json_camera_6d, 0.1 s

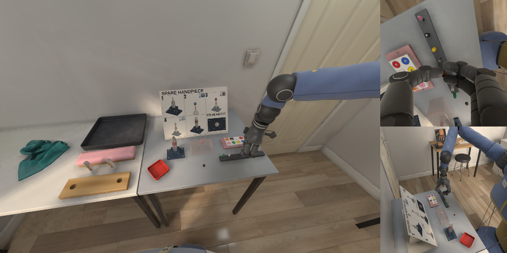R 289 130 670, -6 74 67, -29 63 -72, 0, tips 0 -13 159, 15 8 159, -15 10 160. Base. Camera 598, 0 -75 -66
{"arm": {"position": [0.289, 0.130, 0.670], "rotation": [0.957, 0.233, -0.175, -0.286, 0.631, -0.721], "gripper": 0.000, "thumb": [0.000, -0.013, 0.159], "index": [0.015, 0.008, 0.159], "middle": [-0.015, 0.010, 0.160]}, "base": [0.000, 0.000, 0.000]}

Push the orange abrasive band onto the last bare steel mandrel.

{"arm": {"position": [0.292, 0.129, 0.670], "rotation": [0.956, 0.240, -0.171, -0.287, 0.625, -0.726], "gripper": 0.000, "thumb": [0.000, -0.011, 0.158], "index": [0.015, 0.008, 0.159], "middle": [-0.015, 0.007, 0.158]}, "base": [0.000, 0.000, 0.000]}
